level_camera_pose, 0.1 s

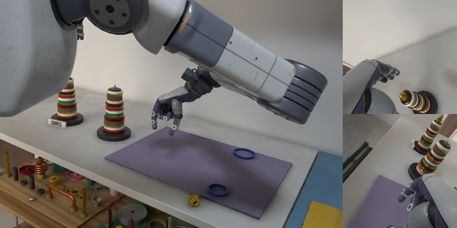R 1 344 882, -17 97 -18, -81 -3 58, 28, tips 15 17 124, 15 77 125, 6 44 75, -10 40 66, -22 39 60. L -327 131 1126, 0 100 0, -14 0 -99, 96, tips 15 12 123, 21 -106 124, 4 -106 125, -13 -107 122, -28 -104 102. Base. Camera 468, 2 32 95, 100 -7 0
R500586470483597482419497558028t500500500i500500500m500500500r500500500l500500500 L418533531500600500486500401096t500500500i500500500m500500500r500500500l500500500 B500500500

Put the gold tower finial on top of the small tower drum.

R505589462487596476410498543029t500499500i500499500
